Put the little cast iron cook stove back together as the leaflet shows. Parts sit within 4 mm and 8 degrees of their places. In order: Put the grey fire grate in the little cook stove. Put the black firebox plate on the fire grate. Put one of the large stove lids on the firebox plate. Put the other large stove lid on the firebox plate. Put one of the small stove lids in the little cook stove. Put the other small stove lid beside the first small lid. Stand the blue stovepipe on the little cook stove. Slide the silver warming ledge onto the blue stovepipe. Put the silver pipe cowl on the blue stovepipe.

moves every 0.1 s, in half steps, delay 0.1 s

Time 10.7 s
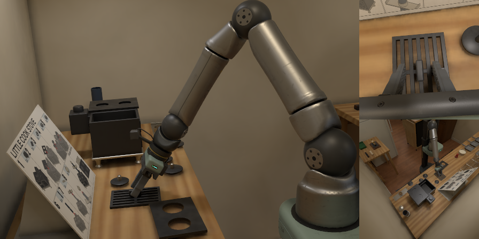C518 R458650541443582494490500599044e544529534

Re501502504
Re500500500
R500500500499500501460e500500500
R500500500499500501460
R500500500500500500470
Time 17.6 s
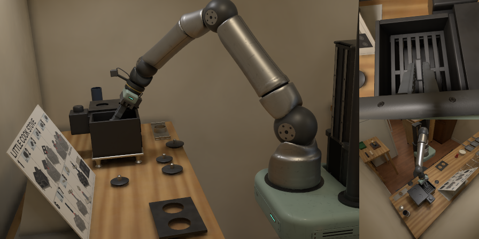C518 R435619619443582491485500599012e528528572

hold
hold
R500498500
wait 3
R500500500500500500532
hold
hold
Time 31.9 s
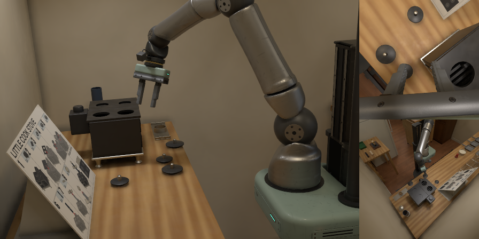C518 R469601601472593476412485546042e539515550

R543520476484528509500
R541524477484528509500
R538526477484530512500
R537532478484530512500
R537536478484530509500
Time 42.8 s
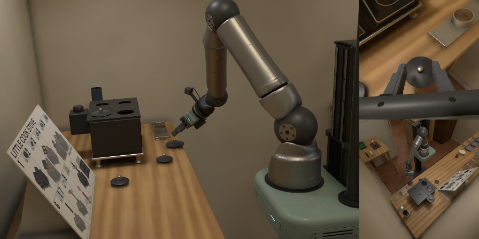C518 R488642647434567535548500588042e528529574

R485528508
R488528505
R494526502
R498520501
R500514500
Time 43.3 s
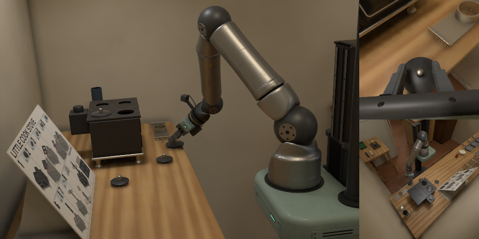C518 R486649648435567536548500587042e523534577

R500506500
hold
hold
R500500500500500500460
R500500500500500500460
R500500500500500500469
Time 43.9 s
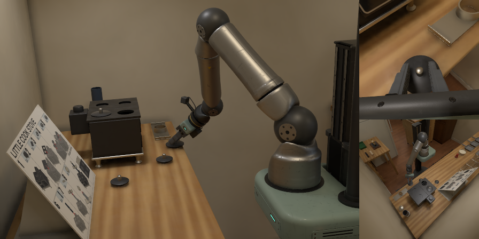C518 R486650648435567536548500587012e523534578

hold
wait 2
R500490500
R500476500
R497452500501498502500
R495432497500496500500
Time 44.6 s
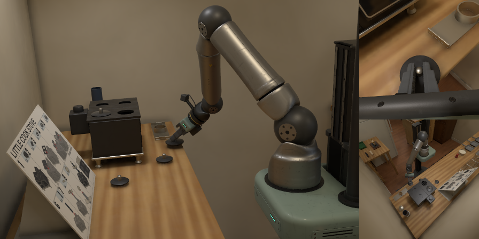C518 R485644648435567535548500588012e526531575

R492412494500492500500
R485400492500490500500
R478398487500488500500
R470400481501486502500
R459404477501484502500
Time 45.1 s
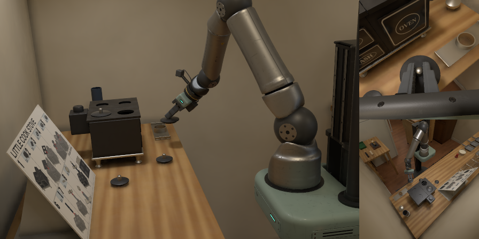C518 R480618645432567529539500592012e540518564

R451412471500484500500
R439424463500486500500
R431436457498486501500
R422456451498486501500
R418476447500486500500
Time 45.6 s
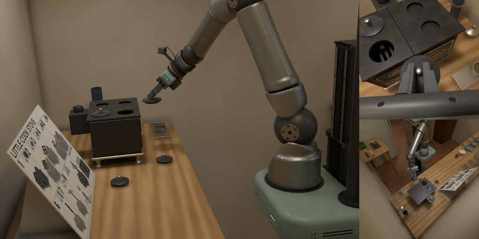C518 R463599634429567518526501597012e543514555

R424492447501488502500
R435504450501492502500
R451510463500494500500
R466510474
R479508482
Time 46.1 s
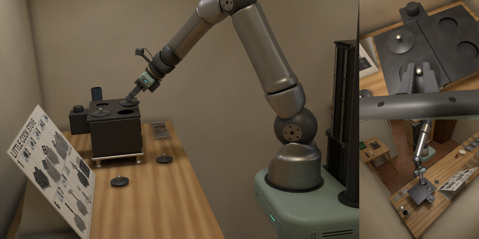C518 R446601622427568513518500598012e538516553

R485506486
R492504494
R497500497
hold
hold
R500502500500498500500
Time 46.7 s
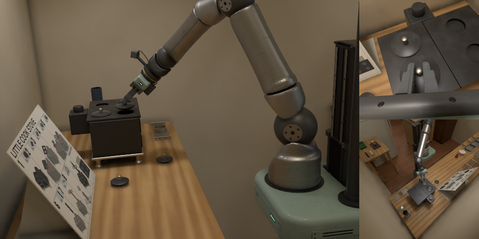C518 R444601621427567513518500598012e537516553

R500506500
R500512500
R502516499
R502516499
R500514500
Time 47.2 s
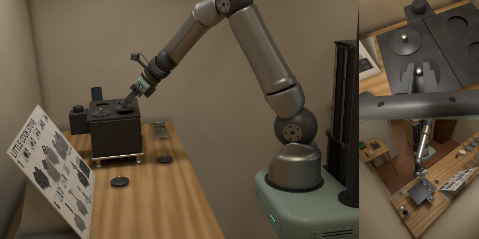C518 R444605621427568513517500598012e536517554

R500512500
R501508502
hold
R500500500
hold
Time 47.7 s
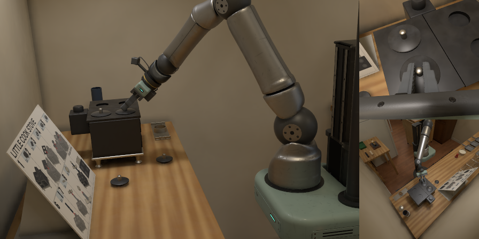C518 R444607621427567513518500598012e535517555

hold
R500502500500498500530
hold
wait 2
R504496499
R509488498
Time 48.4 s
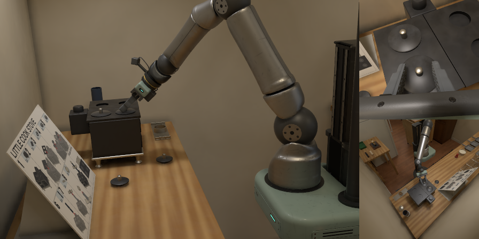C518 R444607621427567512517500599042e535517555

R522482494
R540480491500502500500
R562488486
R578504480500502500500
R584524477500504503500
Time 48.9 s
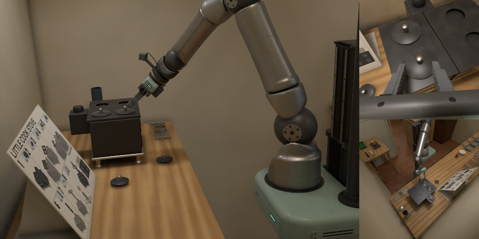C518 R456604618427567513518500598042e546512551

R582540476500506503500
R577554475501506502500
R567566476501504502500
R555578481501504502500
R543586486501504502500e449520524
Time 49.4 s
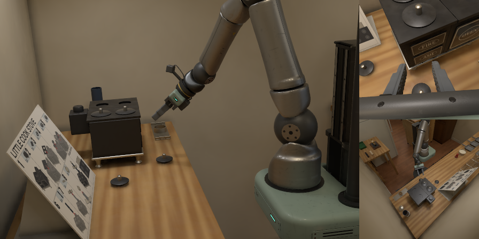C518 R478620611426565518523500597042e550511551

R530582489
R517574493500502500500
R509558498
R503538500
R502520499
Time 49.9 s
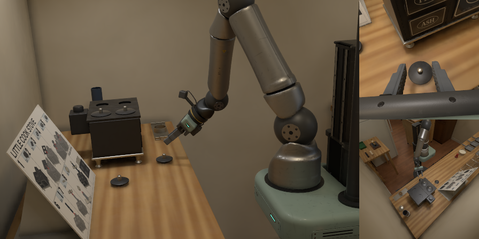C518 R482637609426564519525500597042e535519559

hold
hold
hold
R496504501
R491508502
R484516503
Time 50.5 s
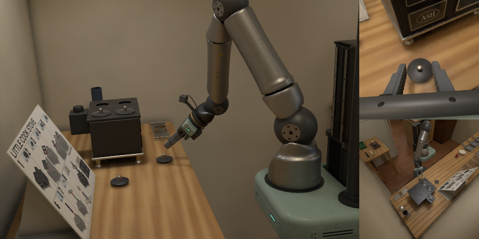C518 R482639609426565519525500597042e533520560

R478522506500500503500
R478528506
R484528503
R490526501
R494526502
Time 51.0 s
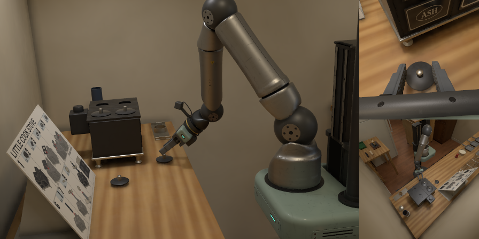C518 R477645610425564519525500597042e524526563

R498522501
R500514500
R500506500
hold
hold
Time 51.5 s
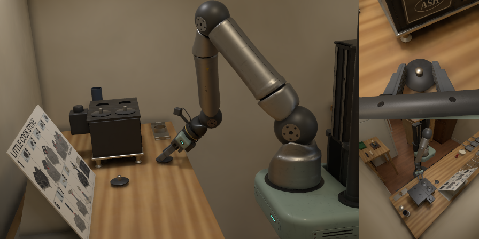C518 R476650611425564519525500597042e521529565

R500500500500500500460
R500500500500500500460
R500500500500500500475
hold
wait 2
R500490500
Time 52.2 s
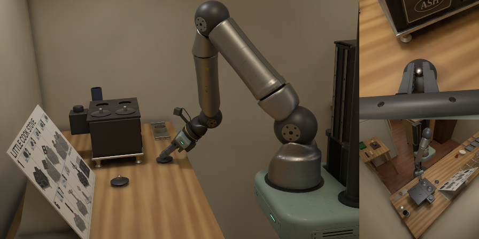C518 R476650611425564519525500597012e521529565

R500478500
R500456500500502500500
R500434500
R498414501500502500500
R495402504500504500500
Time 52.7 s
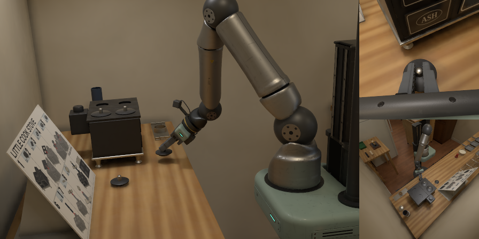C518 R476635611426564520526500596012e534519558

R492398507500504500500
R489396509500504500500
R482398516500506500500
R475404520500506500500
R461412526501506502500
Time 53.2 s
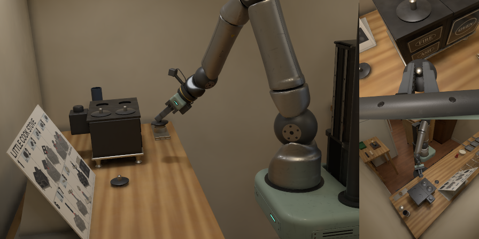C518 R473610613427564523530500595012e555509547

R451420535500506503500
R438436544498506501500
R430454551500506500500
R421474553501506502500
R417486557501506502500
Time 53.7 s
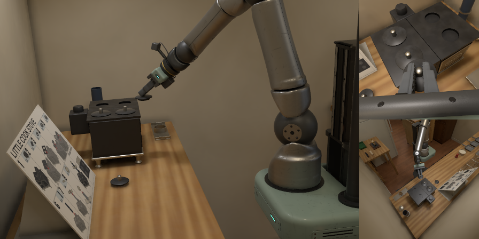C518 R457593625428564527535500594012e547511549

R415500558500506500500
R417510557500506500500
R419520553501506502500
R423524552500506503500
R435522544
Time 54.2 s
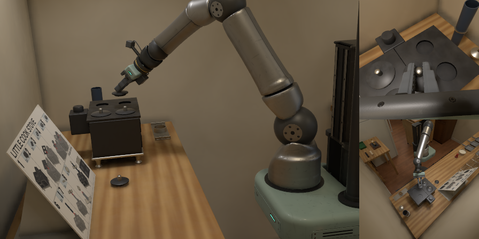C518 R434595641430564531540500591012e525523558

R450520534
R464516523500502500500
R475512520
R478510517
R479510516
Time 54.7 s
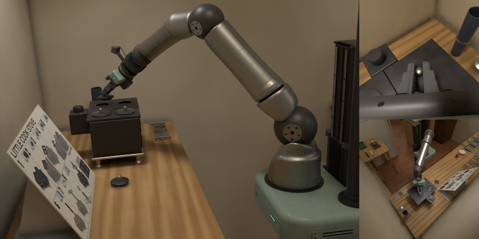C518 R422599649430564532542500591012e516532563

R481508512
R485506508501502502500
R491502505
hold
R500500500
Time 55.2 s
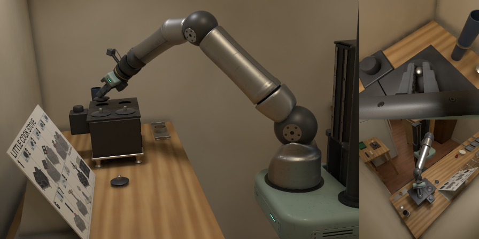C518 R418601651430563533543500590012e513535565

hold
hold
R500502500
R500508500
R502514499500498500500
R502516499
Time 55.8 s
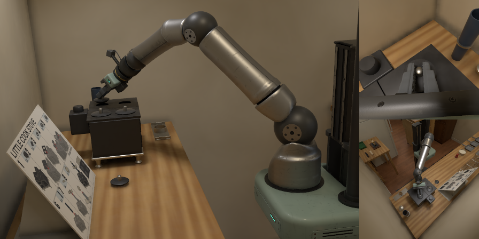C518 R419604651430563533542500591012e513536565

R501516502
R500516500
R502512499
R502508499
hold
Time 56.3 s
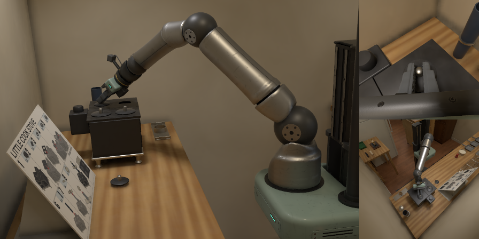C518 R419607651430563533542500591012e513536567

hold
R500504500499500498530
hold
hold
R500500500
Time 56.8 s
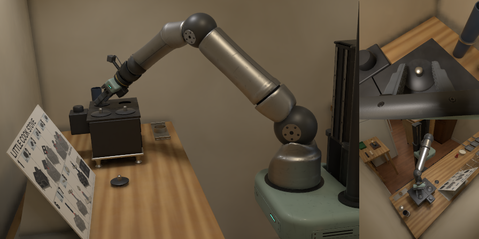C518 R419607651430564532542500591042e513537567

R504498499
R512494495
R525484483
R540474470500496500500
R547470451500490500500
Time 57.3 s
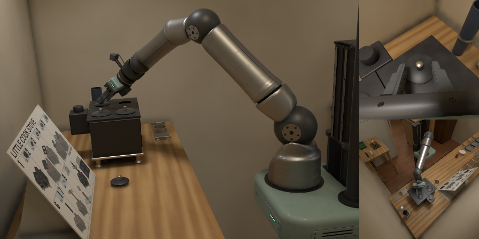C518 R425603646429564531540500592042e518531564

R551468431500486500500
R547470414499480498500
R539476405499478498500
R532486400500476497500
R527492394500474497500
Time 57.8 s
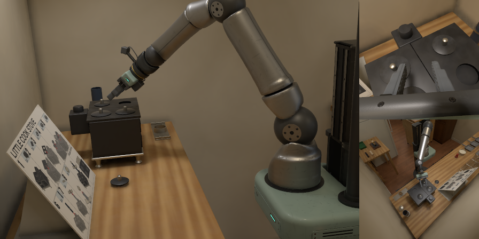C518 R436597624426564519524499597042e534518555

R523500392499472498500
R522510395499472498500
R521520396500472497500
R521530396500472497500
R519542401499472498500
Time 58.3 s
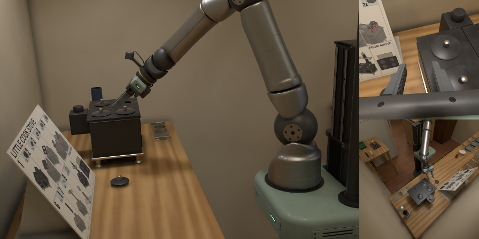C518 R442601595424565499498499600042e545512548

R520552411499472498500
R518566420500474497500
R516578430499474498500
R513586446499476498500
R511592461499480498500
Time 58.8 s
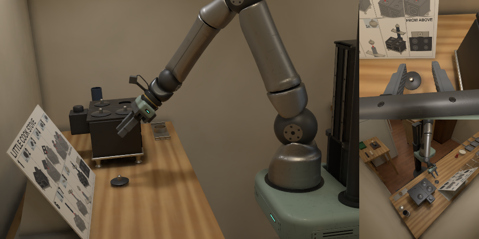C518 R446620574428566481474500596042e539515549

R507586472499484498500
R505572485500488500500
R503554492502492499500
R502536496
R502520499500498500500
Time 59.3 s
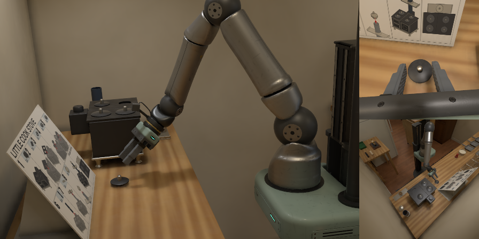C518 R448637569431567474464500593042e527522555

R500508500
hold
R500500500
hold
R497502500
R493504498
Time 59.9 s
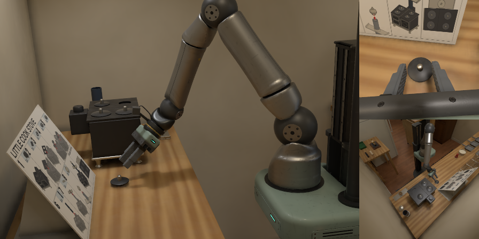C518 R447639569431567473464500593042e526523556

R488512495
R482520492
R479526492
R482528495
R489528496
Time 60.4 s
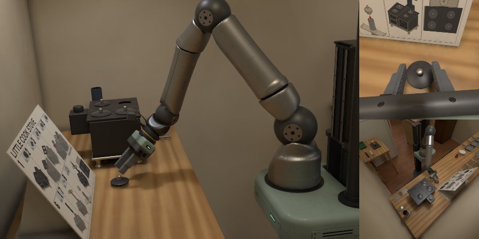C518 R443644568431567473464500593042e520527556

R492526497
R496522498
R497518500
R500510500
R500504500499500498500
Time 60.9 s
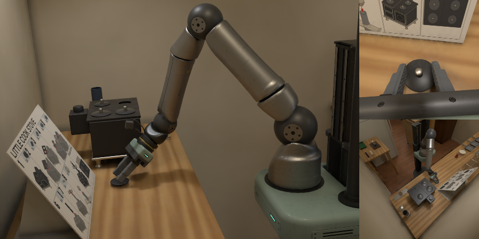C518 R442650567431567473464500593042e516530558

hold
hold
R500500500500500500460
R500500500500500500460
R500500500500500500473
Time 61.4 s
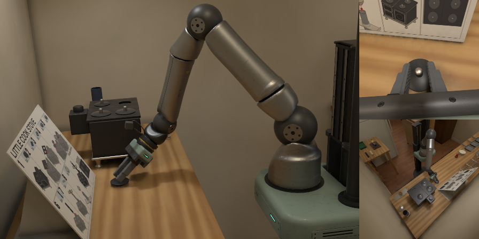C518 R442650567431567473464501593012e516530558

hold
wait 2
R500490500
R500476500
R500452503501502502500
R498432507500506500500
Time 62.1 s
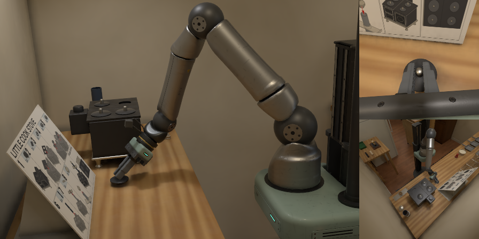C518 R442646567431567473464500593012e519527556

R498414515500510500500
R497404524500514500500
R498402534500518500500
R497404545500520500500
R498410555500522500500
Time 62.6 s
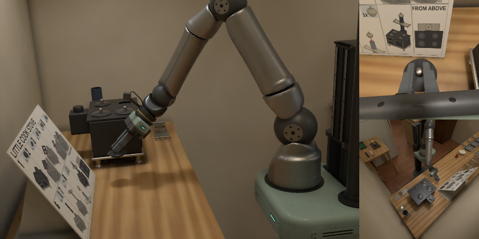C518 R441622574428567482476500597012e537516550

R497414564500522500500
R498422571498522501500
R499430581498522501500
R503440588500520500500
R505452591500518500500
